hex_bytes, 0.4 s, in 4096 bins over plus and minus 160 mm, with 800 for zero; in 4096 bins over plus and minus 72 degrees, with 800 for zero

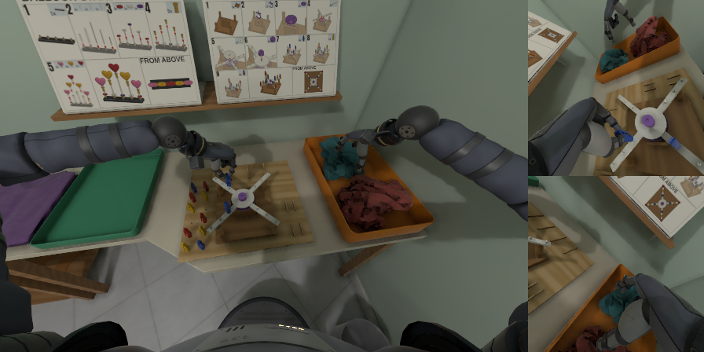R 286 410 435, 0 100 0, -32 0 95, 92, tips 15 -7 124, 24 101 125, 6 100 125, -10 40 66, -21 40 60. L -122 433 384, -1 100 0, -82 -1 -57, 0, tips 15 -37 124, 16 -57 125, 6 -44 63, -10 -42 56, -22 -40 52. Base. Head 0 49. Camera 630, 0 75 66, 100 0 0

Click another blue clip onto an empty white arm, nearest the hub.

8008008008008008000978008008008008008008008008008008008008008008009B245F7C68017FD606FFF8008008008008008008007F37FB8008008007FC7F47F5800800800800800
